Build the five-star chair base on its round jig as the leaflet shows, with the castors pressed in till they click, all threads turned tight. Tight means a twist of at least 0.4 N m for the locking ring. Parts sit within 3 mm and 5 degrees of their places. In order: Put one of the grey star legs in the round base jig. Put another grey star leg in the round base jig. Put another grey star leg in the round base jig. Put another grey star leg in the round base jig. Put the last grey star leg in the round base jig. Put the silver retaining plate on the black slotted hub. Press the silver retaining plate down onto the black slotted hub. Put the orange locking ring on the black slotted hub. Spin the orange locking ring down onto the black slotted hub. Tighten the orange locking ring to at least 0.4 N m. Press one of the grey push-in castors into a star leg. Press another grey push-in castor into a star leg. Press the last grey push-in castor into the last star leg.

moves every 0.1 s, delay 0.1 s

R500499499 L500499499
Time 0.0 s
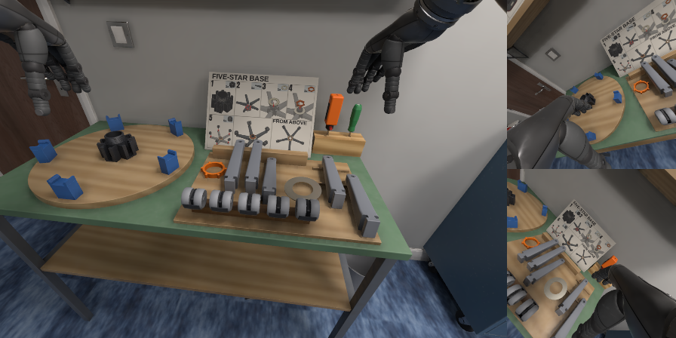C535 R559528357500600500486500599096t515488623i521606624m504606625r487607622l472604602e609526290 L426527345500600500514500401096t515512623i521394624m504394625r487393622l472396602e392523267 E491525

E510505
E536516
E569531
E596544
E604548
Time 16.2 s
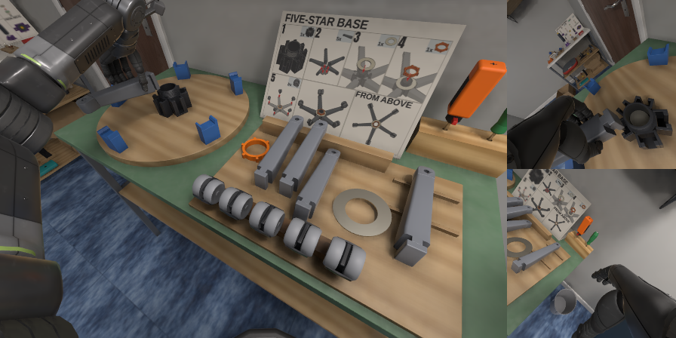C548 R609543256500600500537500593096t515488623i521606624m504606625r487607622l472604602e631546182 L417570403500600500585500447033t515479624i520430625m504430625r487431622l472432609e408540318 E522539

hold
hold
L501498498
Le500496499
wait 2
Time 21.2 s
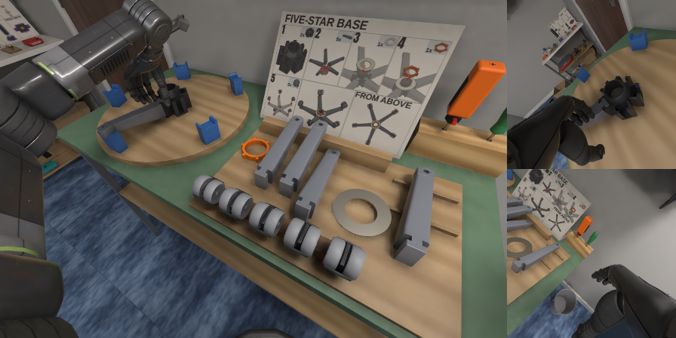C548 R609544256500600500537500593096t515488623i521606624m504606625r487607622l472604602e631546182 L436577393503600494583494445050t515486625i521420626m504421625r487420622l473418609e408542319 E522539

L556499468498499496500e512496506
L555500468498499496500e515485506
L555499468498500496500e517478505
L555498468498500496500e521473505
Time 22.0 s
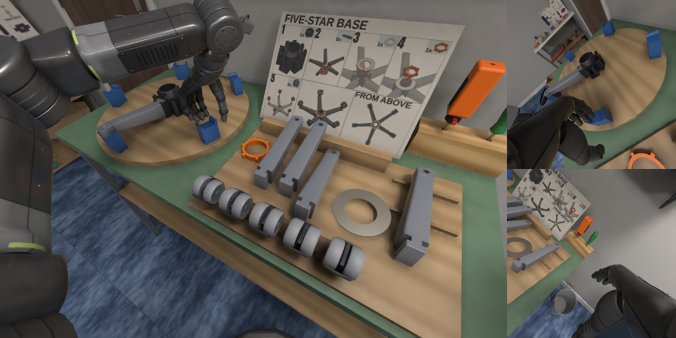C548 R609544256500600500537500593096t515488623i521606624m504606625r487607622l472604602e630546182 L476577370512599491583485447050t515486625i521420626m504421625r487420622l473418609e421530322 E522539

L554498469498500496500e537475501
L554499468498500496500e537481501
L553498469498499496500e539487502
L551499470498500496500e539494503
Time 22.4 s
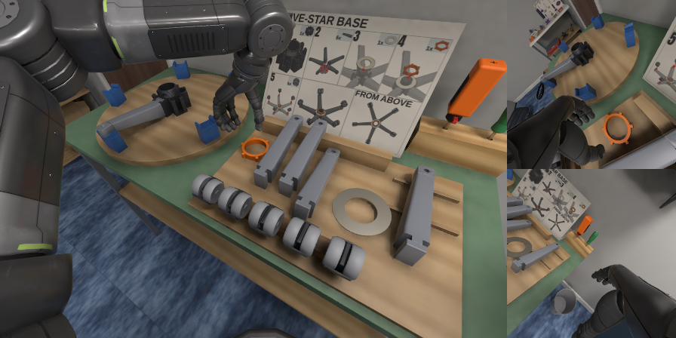C548 R609543256500600500537500593096t515488623i521606624m504606625r487607622l472604602e630546182 L500577356517598489583479448050t515486625i521420626m504421625r487420622l473418609e438518323 E522539

L538505477e529500503
L523511486499500498500
L509510494
hold
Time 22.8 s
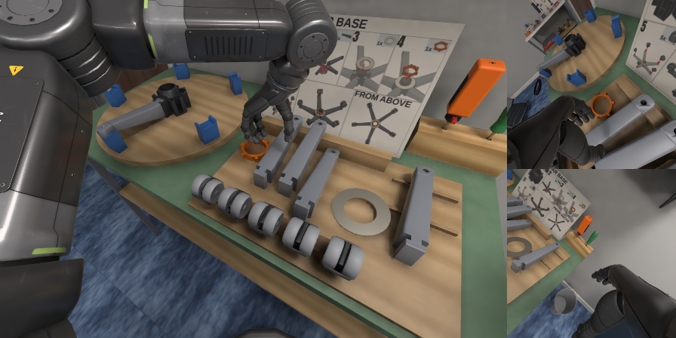C548 R609543256500600500537500593096t515488623i521606624m504606625r487607622l472604602e630546182 L511580350520597487582477448050t515486625i521420626m504421625r487420622l473418609e446519324 E522539

hold
hold
hold
hold
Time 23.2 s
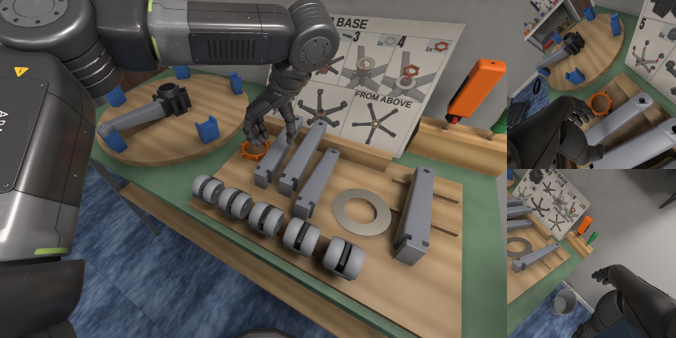C548 R609543256500600500537500593096t515488623i521606624m504606625r487607622l472604602e630546182 L511580350520597487582476448050t515486625i521420626m504421625r487420622l473418609e446519324 E522539

hold
L497500500
hold
hold
L499499500
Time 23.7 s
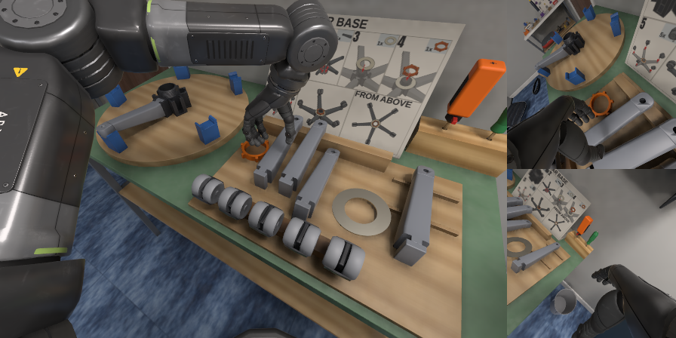C548 R609543256500600500537500593096t515488623i521606624m504606625r487607622l472604602e630546182 L511580350520597487582476448050t515486625i521420626m504421625r487420622l473418609e446519324 E522539

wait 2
L499507499
L499516499
L499524499
L499525500
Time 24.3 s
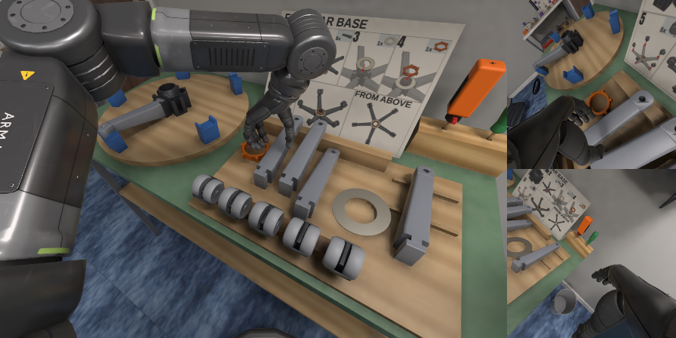C548 R609543256500600500537500593096t515488623i521606624m504606625r487607622l472604602e630546182 L511585350520597487582476448050t515486625i521420626m504421625r487420622l473418609e446522325 E522539

L499523500
L498519500
L499511499
L499504499
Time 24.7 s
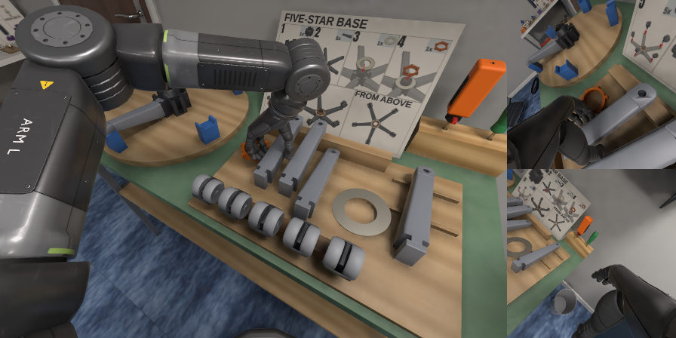C548 R609543256500600500537500593096t515488623i521606624m504606625r487607622l472604602e630546182 L511593350520597487582476448050t515486625i521420626m504421625r487420622l473418609e447525326 E522539

hold
hold
Lt500495500i500505500m500505500r500505500l500504500
hold
Lt500495500i500506500m500505500r500505500l500504500
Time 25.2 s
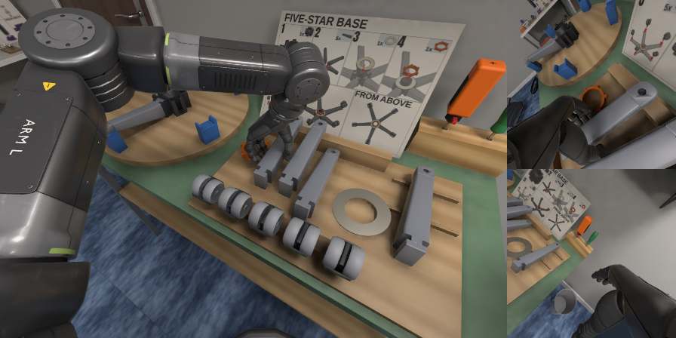C548 R609543256500600500537500593096t515488623i521606624m504606625r487607622l472604602e630546182 L511594350520597487582476448043t515483625i521424626m504424625r487424622l473421609e447526327 E522539

Lt500495500i500506500m500505500r500506500l500504500
Lt500496500i500506500m500505500r500506500l500504500
Lt500496500i500506500m500505500r500506500l500504500
Lt500494499i500503499m500501499r500503500l500507500
